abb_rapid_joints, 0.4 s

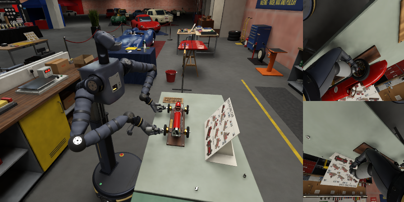R joints 28 53 -55 130 14 -55 -112, 516 -152 200, 97 23 0, -6 26 -96, 0, tips 14 39 124, 19 50 125, 6 43 71, -10 40 63, -21 39 57. L joints 51 65 -120 128 -24 -78 -59, 387 317 71, 98 21 -2, 2 1 100, 0, tips 15 -41 124, 17 -52 125, 6 -44 68, -10 -41 60, -21 -40 55. Torso joints 814. Base. Camera 792 -934 892, -34 80 -49, 92 38 -3
T_ROB_R: MoveAbsJ [28.3,53.2,-55.0,130.0,14.3,-55.2,-111.7], vmax, fine, tool0;
T_ROB_R: g_MoveTo 0.0;
T_ROB_R: Set_thumb [13.8,38.6,124.2];
T_ROB_R: Set_index [18.6,49.6,125.2];
T_ROB_R: Set_middle [6.3,43.2,71.1];
T_ROB_R: Set_ring [-9.8,40.5,63.4];
T_ROB_R: Set_little [-21.0,39.3,57.2];
T_ROB_L: MoveAbsJ [51.3,64.7,-120.0,128.1,-24.5,-78.0,-58.6], vmax, fine, tool0;
T_ROB_L: g_MoveTo 0.0;
T_ROB_L: Set_thumb [14.8,-41.0,124.3];
T_ROB_L: Set_index [17.2,-52.1,125.5];
T_ROB_L: Set_middle [6.1,-43.8,67.7];
T_ROB_L: Set_ring [-10.2,-41.0,60.3];
T_ROB_L: Set_little [-21.4,-40.4,54.5];
Set_torso [813.6];
Set_base [0.0,0.0,0.0];

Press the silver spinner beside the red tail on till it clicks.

T_ROB_R: MoveAbsJ [28.8,52.7,-55.2,128.9,15.0,-55.0,-112.2], vmax, fine, tool0;
T_ROB_R: Set_thumb [15.0,42.5,123.4];
T_ROB_R: Set_index [18.5,51.8,125.1];
T_ROB_R: Set_middle [6.3,43.2,71.0];
T_ROB_R: Set_ring [-9.9,40.5,63.4];
T_ROB_R: Set_little [-21.4,39.3,57.5];
T_ROB_L: MoveAbsJ [52.9,64.3,-118.7,126.1,-22.3,-75.7,-59.3], vmax, fine, tool0;
T_ROB_L: Set_thumb [15.8,-50.0,122.3];
T_ROB_L: Set_index [18.2,-44.8,122.8];
T_ROB_L: Set_middle [6.1,-43.8,67.5];
T_ROB_L: Set_ring [-10.5,-41.5,60.6];
T_ROB_L: Set_little [-20.9,-40.4,54.6];
Set_base [0.2,0.0,0.0];
